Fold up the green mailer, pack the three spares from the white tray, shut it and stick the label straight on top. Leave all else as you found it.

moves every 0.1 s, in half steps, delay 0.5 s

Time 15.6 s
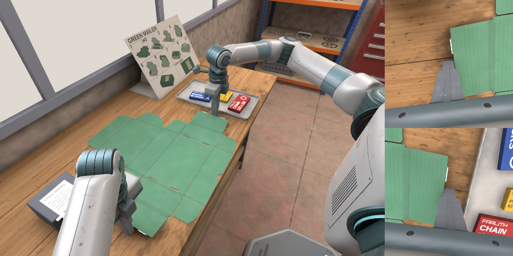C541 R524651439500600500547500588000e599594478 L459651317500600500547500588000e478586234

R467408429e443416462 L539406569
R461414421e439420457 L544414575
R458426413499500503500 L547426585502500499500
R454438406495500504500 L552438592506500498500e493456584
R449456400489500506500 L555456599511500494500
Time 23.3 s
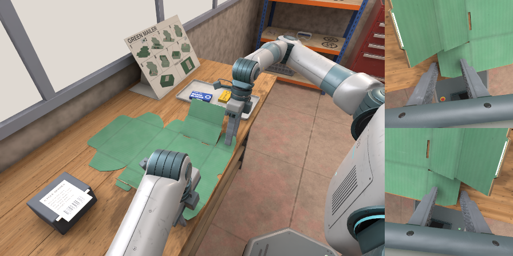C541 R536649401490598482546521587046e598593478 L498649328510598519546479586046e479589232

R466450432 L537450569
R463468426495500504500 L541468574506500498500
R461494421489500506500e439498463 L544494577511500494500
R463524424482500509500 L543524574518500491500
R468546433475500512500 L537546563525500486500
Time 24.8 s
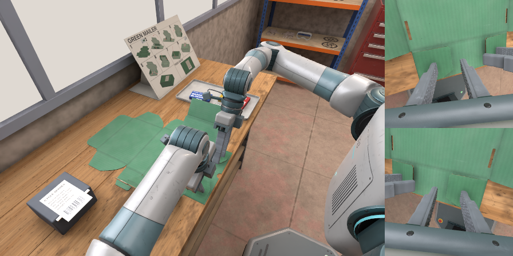C541 R523647376483593469544535583046e579595468 L511647353516594531544465583046e473589252

R532486561557508508500 L468484439477492552500e507430536
R524490551546508508496 L473492450481492541500
R515494535529504504500 L481494467488494526496
R509496518516502503496
L498498494496500506496
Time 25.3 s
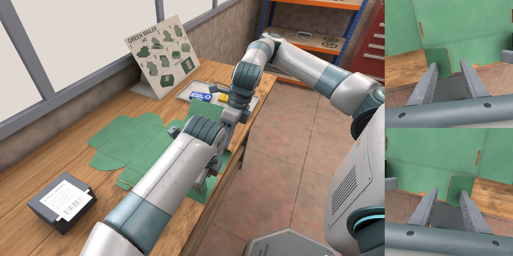C541 R527641383478597491544518588042e576583466 L507641346494597522548483586045e473578255

R504498500503500501496
L502498499498500501496
R502498499500500500496 L502498499
R502498499 L502498499500500500496
R502498499500500500496
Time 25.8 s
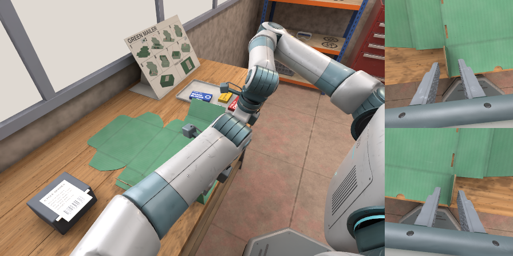C541 R530640390475596512546501589034e573576462 L504640339476596514546499589034e474571259

L502498499500500500496
R502500499500500500496
L502498499500500500496
R502500499500500500496
L502500499501500502496
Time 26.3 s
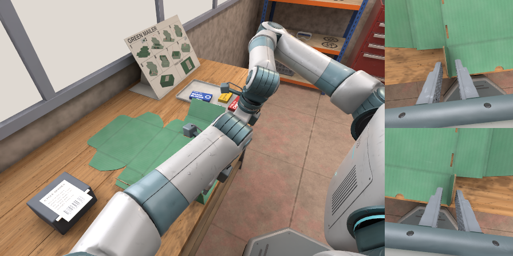C541 R530640390475596513546500589022e573575462 L504640339475596513547500588026e474571260

R502498499500500500496
L502500499500500500496
R502498499500500500497 L502498499
L502498499500500500497
R502498499500500500497
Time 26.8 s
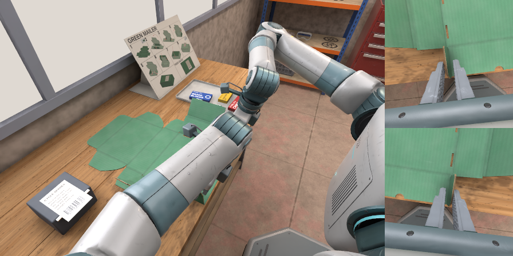C541 R530640390475596513546500589014e573575462 L503640339475596513547500588014e474571260

L502498499500500500497
hold
L502498499
R502498499499500498500
R499498503495500491506 L499498503495500491500
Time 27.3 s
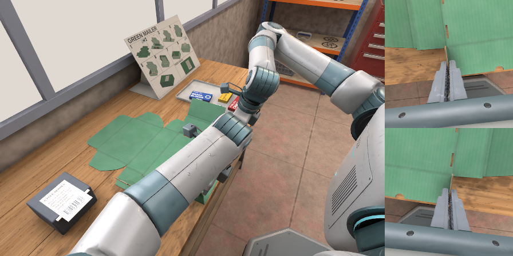C541 R530640390475596513546500589002e573575462 L503640339475596513547500588004e474571260

R495496504490500480500 L493496505490500480506
R488492509482500464500e504512505 L486492508480500465500
R481488512475500452500e499516503 L480488510475500452500
R475488514470500443500 L475488514470500443500
R472490515466500440500 L472488515468498439500
R470492516466500438500 L470492518468498437500
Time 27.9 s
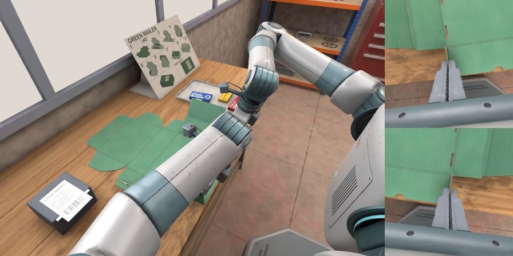C541 R530640390476596512546500589002e573576462 L503640339476596512547500588002e474571260

R468496518468500437500e454530468 L468496518468500437500
R470500518468500439500e445512457 L468500518468500439500
R470504516469500441500e442500449 L470504516469500441500e495534589
R470510516470500443500e436502439 L470508516470500443500e500520596
R468514518471500447500e431508432 L470512518471500447500e507512602
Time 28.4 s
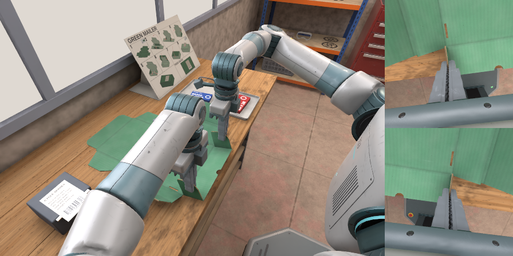C541 R527637392508600496546500589002e572579462 L500637341508600495547500588002e473574262

R470516518479500461500e441510439 L472516517479498463500e508514583
R475518514e460504455 L477516513488498481500e505516558
R495510504500500500500e490476485 L495508504500498500500e502498512
R512500493508500516500e518446508 L512498493508500516506
R527496487517500532500e546424530 L527494486517500532500
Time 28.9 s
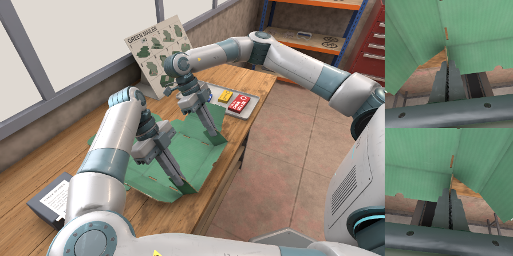C541 R520636396550583474546500589002e561582454 L493636345550583474547500588003e472581278

R533494485523500545500 L534492483523500545500
R537496484526500550500 L534494483526500550500
R532498483526500552506 L532496483526500550500
R527498487523498543500e552458530 L525498486522500541500
R520498490517498532521 L518498491516500530521
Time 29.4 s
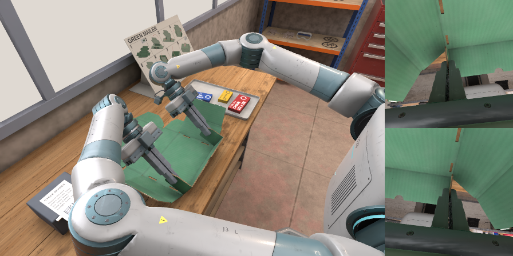C541 R516637397561572467547500588002e555579447 L489637347561572468547500589003e473581287

L511498494509500518500
hold
hold
hold
hold
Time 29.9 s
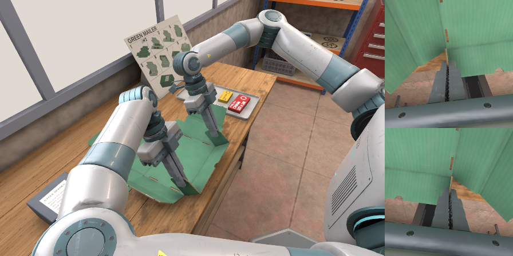C541 R523636394532593483547500588016e570563456 L496637343532593483546500589003e474569269

R488496507505500509500 L488494507505500509500
R470492518511500517500 L470492516509502518500
R449488530515502528500 L447486529515502528500
R434484540520502535497 L428484536520500535497
R415486558521500537500e507478495 L405484543520500535500e504482500
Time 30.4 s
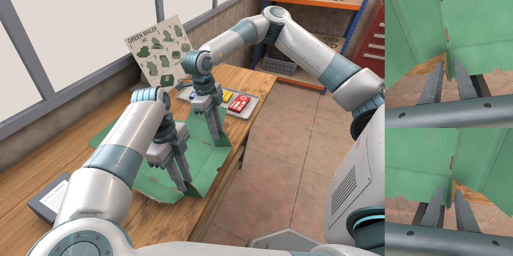C541 R523636394527595485546501589024e571562456 L497636343527595486546500589024e474568268

R400486570519500533500e500486494 L387486545518500532500e503490507
R393492584513500523500e486504490 L371492545e498502522
R389498591507500512505e472522489 L364498541507500512506e495514536
R393506596502500506500e465534486 L362506535e493524543
R400516598498500505506e463542488 L364518526503500503505e490532542
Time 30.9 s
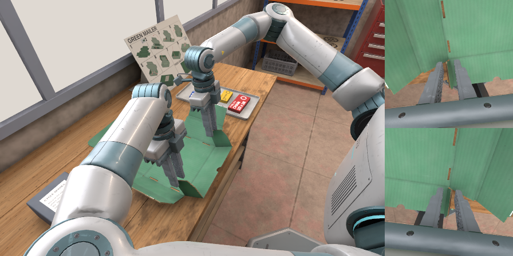C541 R517635398515599492547500588022e573559456 L489635347514599492547500588021e475566267

R427542594492500507500 L381544507507500497500e488548519
R454568588488500509514 L404568489513500495514
R480578565489500506500 L435578482513500495500
R493568539493500505500 L466570485
R499544515 L488546492
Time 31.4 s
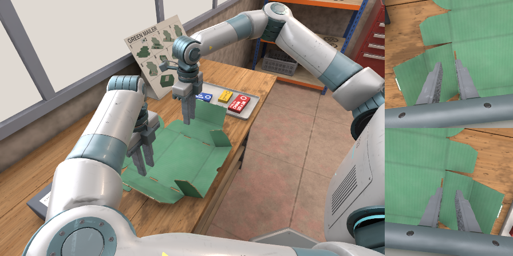C541 R495634414500600500547500588026e570559454 L464634355501600500547499588027e475566271

L498522494
hold
hold
hold
hold
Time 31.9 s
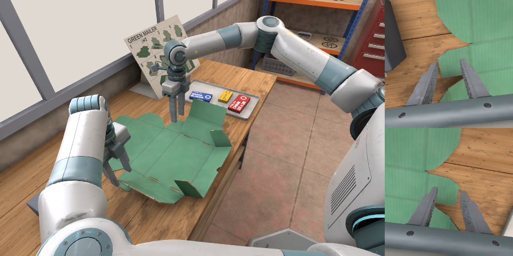C541 R485645430497600494547507588046e569571458 L446646355504600506547492588046e473576270

R505508496 L506506500
R505514492 L511512502
R503516486 L514514508
R497510482 L514510514
R495504482 L512504515
L511500511
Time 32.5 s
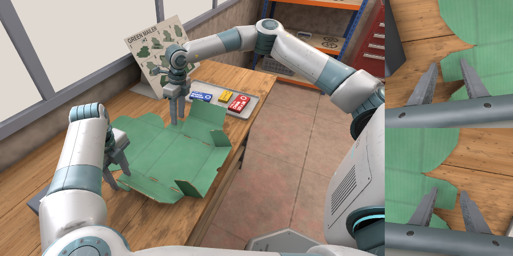C541 R485648430496600493547508588046e569572458 L445649354504600507547492588046e472578270

R498498488 L508498510500500500500
R498496488 L508494510
R498488488 L508486510
R497476486 L511476511
R495458481 L513460517e504478516
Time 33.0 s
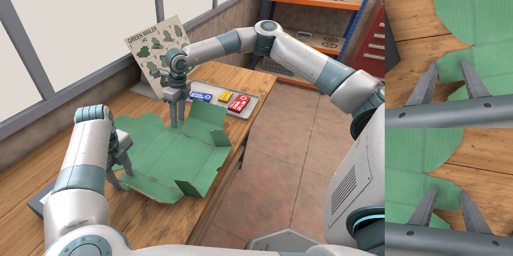C541 R485651428496600494547507588047e568573458 L447651356504600507547492588047e472579270

R490446474 L517448523e505474519
R487444466 L520444531
R485454467 L520454531
R492480479 L513480517
R504510499494500502500 L502510499506500498500
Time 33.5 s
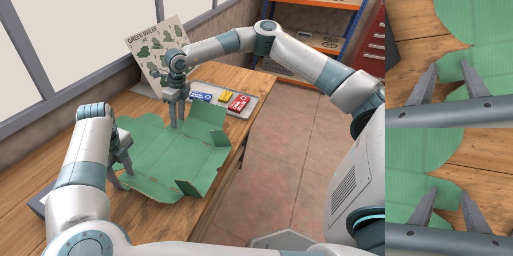C541 R485650428497600495547506588048e568573457 L447650356503600505546494588048e472578271

R512532515489500506500 L494532483511500496500
R515544522482500509500e535542542 L490544474518500491500
R513544518478500510500e540544545 L492542479521500488500
R511536511478500510500 L495536487521500488500
R507522506484500508500 L499522492516500492500
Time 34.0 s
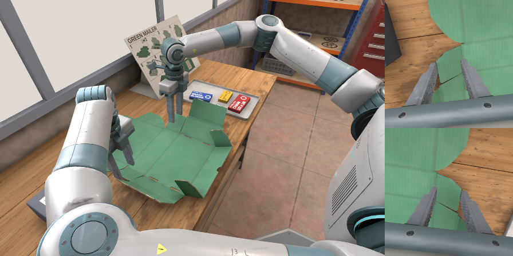C541 R483640425497600495547505588048e566568454 L449640359503600505547495588048e473573275

hold
hold
hold
hold
R498498490 L507498508
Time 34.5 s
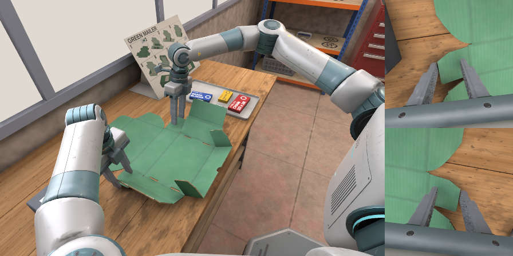C541 R485648428492599486546516587046e573574461 L447648356508599515546483587046e472580266

R494496483 L510494515
R493486481 L513486517
R494474483 L510474515
R489454472 L516454526
R482440458 L524440540
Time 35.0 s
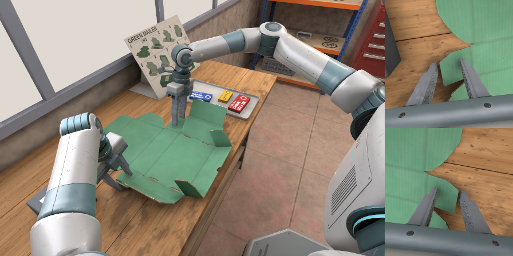C541 R486649429490598482546521586046e574576463 L447649355510598519546479586046e472582263

R473438440 L533438558e504464556
R464448428 L540448571
R459472419497500503500e450488453 L542470578504500499500
R458496418491500505500e455506461 L546496581507500497500
R462524422483500511500e467530480 L544526575516500492500
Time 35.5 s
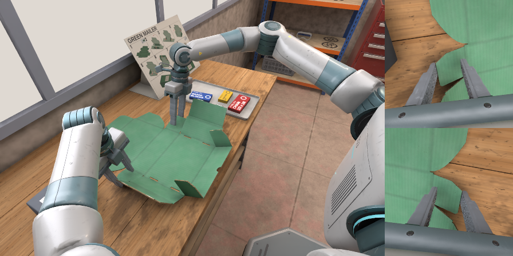C541 R484646426491598482546520586047e573575462 L448646357510598518545480587047e472580265

R466546432475500514500 L538548567524500489500
R477554451479500512500 L527554548524500489500
R486550469484500508500 L518550530516500492500
R494534485 L509534514
R500518494 L506518504
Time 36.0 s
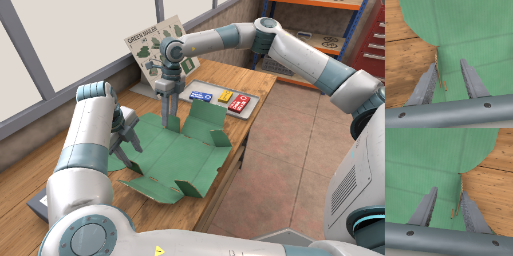C541 R477638413490598481546522586046e565570454 L455638371510598519546478586046e473575276

R504498499 L502498499
R507484506500498496500 L500484494497500497500
R512468521507498478500 L490466480479500491500
R521454539512498459500 L481454462460502485500
R528460551515494443500 L476460447445506480500
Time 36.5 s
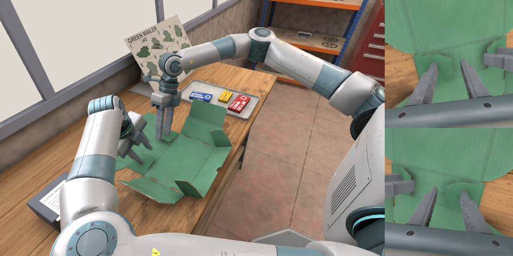C541 R472647403484594469544535583046e563579455 L460647380516594531544465583046e472584277

R535474557516492436496 L473472440438510479496
R533484554516490440500 L474484442441510480500
R532490546515490449496 L479490450449510485496
R526490529511494466500 L490490463466506489500
R518492514506496481496 L498492477481504494496
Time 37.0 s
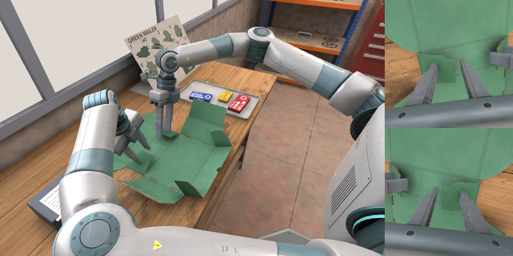C541 R473643406492596471546529584046e560576451 L458644378520595522543471586046e472581282

hold
R507498502503498497496 L502498495496500500496
R504500500502500499500 L502500499498500501500
R503500501502500499496 L502500499498500501496
hold
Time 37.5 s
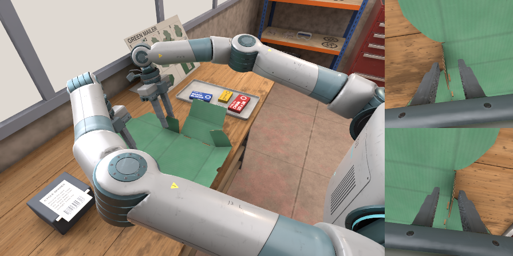C541 R478641416529594481547503588038e545577431 L453641368532594486546497589038e477579304

R504498499500500500496 L504498499501500502496
hold
R504498499500500500496 L504496499500500500496
L502496499500500500500
R504498500500500500496 L502498499500500500496
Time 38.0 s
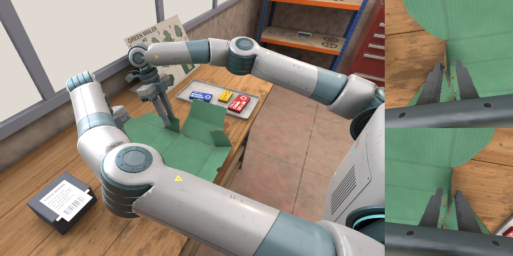C541 R479640417533593483547500588026e543578428 L453640366533593482546500589026e478579307

hold
R504498500500500500496 L504498499500500500496
R504498499 L504498499
R504498499501500502497 L504498499500500500497
hold
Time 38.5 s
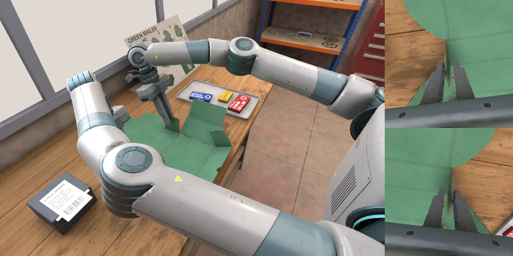C541 R479640417533593483547500588018e543578428 L453640366533593482546500589018e478579307

R504498499501500502497 L504498499501500502497
R507498497505500509500 L505496496504500509500e498486477
R511496496510500520500 L509494495510500520500
R517492494516500530500 L514492491517500532500
R522492491521500539500e576440582 L519490488521500539500
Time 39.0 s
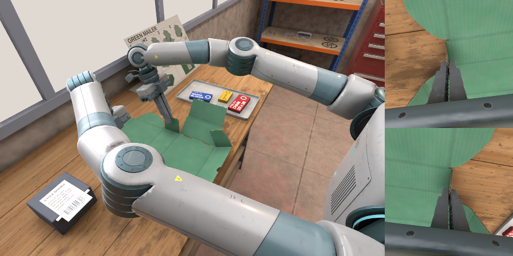C541 R479640417533593483547500588004e543578428 L453640366533593482546500589004e478579307

R524492489523500545506 L523490487523500545506
R527492487527500548500 L527490486526500550500
R531492486529500553500 L530492482527500554500
R537492484531500559500 L533492481531500559500e504462392
R540496481533498564500 L537494479533502564500
